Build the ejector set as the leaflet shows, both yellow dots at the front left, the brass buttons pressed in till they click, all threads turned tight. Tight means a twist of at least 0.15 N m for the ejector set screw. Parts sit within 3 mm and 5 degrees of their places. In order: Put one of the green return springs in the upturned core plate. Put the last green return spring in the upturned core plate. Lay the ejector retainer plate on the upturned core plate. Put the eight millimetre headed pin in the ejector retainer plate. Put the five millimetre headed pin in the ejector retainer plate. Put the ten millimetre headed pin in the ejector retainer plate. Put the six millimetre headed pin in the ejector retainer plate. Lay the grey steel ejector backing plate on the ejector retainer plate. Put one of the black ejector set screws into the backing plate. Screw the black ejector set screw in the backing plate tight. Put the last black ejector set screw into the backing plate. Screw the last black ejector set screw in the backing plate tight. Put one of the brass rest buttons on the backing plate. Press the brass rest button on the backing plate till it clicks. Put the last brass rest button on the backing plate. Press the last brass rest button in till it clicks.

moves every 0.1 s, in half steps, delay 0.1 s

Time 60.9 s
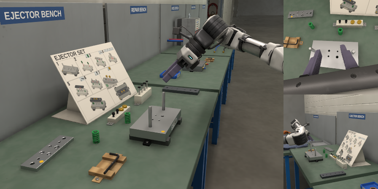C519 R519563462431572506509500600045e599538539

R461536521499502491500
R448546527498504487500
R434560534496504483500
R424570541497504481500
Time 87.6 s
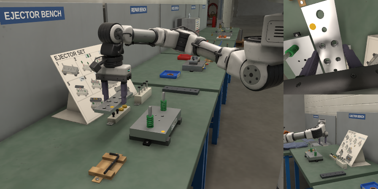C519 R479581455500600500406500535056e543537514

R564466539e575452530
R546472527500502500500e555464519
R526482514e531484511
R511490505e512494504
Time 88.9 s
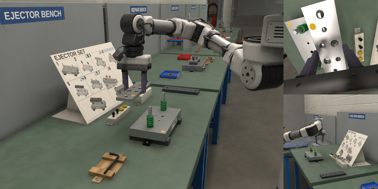C519 R493576462500600500407500536056e561530523

R570498494
R568500494
R553508494
R536516496
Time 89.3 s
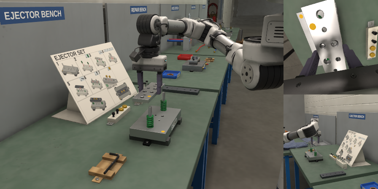C519 R507576461500600500407500536056e571530526

R518518498
R507516500
R500518500
R500522500
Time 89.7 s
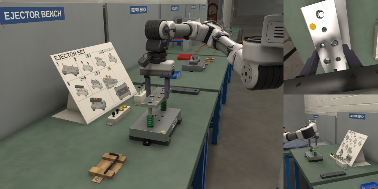C519 R513581461500600500407500536056e574532528

R500526500
R500526500
R500520500
R502512499
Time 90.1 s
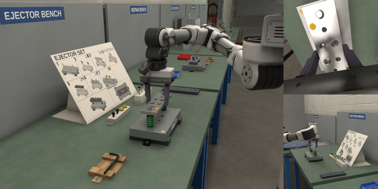C519 R513587461501600500407501536056e573535528

R502504499
hold
hold
R500498500
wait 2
R500494500
hold
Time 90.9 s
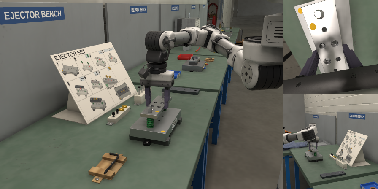C519 R513590461500600500407500536056e573536529

hold
hold
R500500500500500500514
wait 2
R500500500500500500500
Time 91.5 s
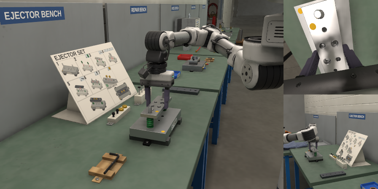C519 R513590461500600499407500536056e573536529

hold
hold
R502494499
R502480499
R497466502502506503500
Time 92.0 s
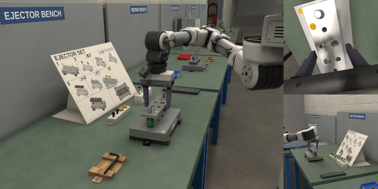C519 R513589460500600499407500536070e573536529

R486460507502520511500
R471462514502536521500
R457476519499552532500
R446488523496562538500
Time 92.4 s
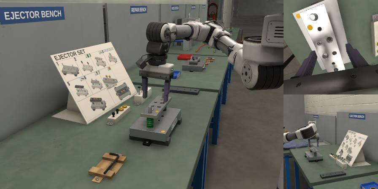C519 R511583461495600501411495545070e576531528

R437494527491566542500
R429498530485566543500
R417504533482564545500e508528509
R404510539477562546500
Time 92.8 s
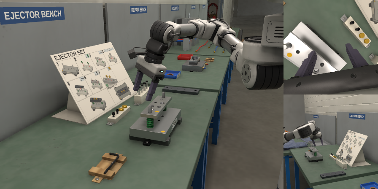C519 R497580467465594505449477583070e582530529

R393516544473560546500
R394518546471554543500
R407518540474544536500
R426514529478534531500
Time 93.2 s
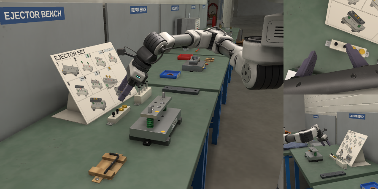C519 R476583476440580509496486599070e579541531

R448510520484522523500
R468506514490514514500
hold
R496502501
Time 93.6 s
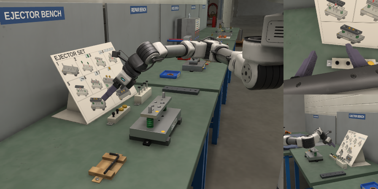C519 R464585481430570511515499599070e576550531

hold
R500500500
B500499500
B499496500
B498491500
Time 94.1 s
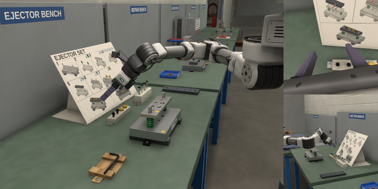C519 R464585481429570512516500599070e576551531

B497485500
B497479500
B496473500
B495469500
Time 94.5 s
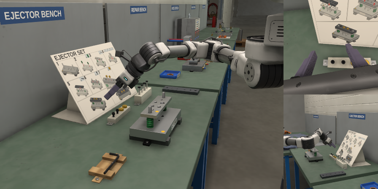C519 R468585485429570512516500599070e580551535

B494465500
B493462500
B493460501
B492458501
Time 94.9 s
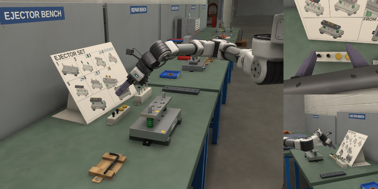C519 R476585494429570512516500599070e590551546

B492457500
B492457500
B493458500
B493459500
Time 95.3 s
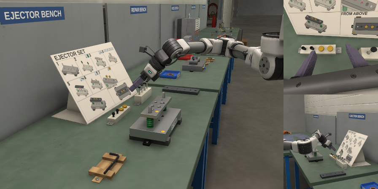C519 R491585509429570511516500599070e603551559

B493461500
B494464500
B494467500
B495472500
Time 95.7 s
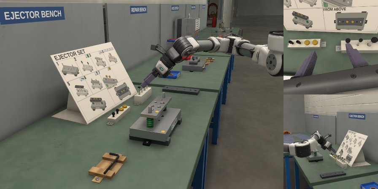C519 R503585521429570511516500599070e615551571

B496476500
B497482500
B498487500
B499493500
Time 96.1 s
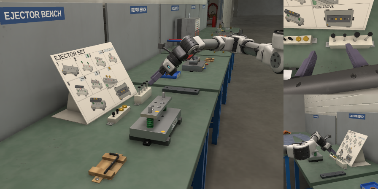C519 R510585529429570511516500599070e622551579

hold
hold
hold
hold
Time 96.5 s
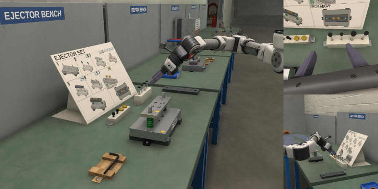C519 R511585530429570511516500599070e623551580

hold
R487500502500500500460
R470500505500500500460
R455504508500500500460
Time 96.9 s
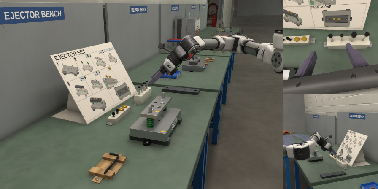C519 R509585530429570511516500599070e622551580

R447506511
R456510510500500500468
R470512505
hold
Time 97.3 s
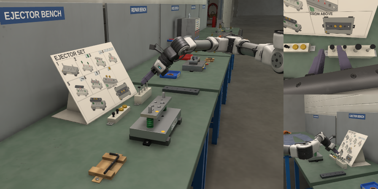C519 R500587532430570511516500599030e616552578

R496502501
hold
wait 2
R492512505
R484522508
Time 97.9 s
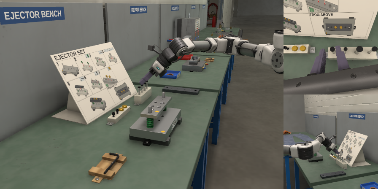C519 R499587532429570511516500599024e614552578

R478524507
R481520503
R489512502
hold
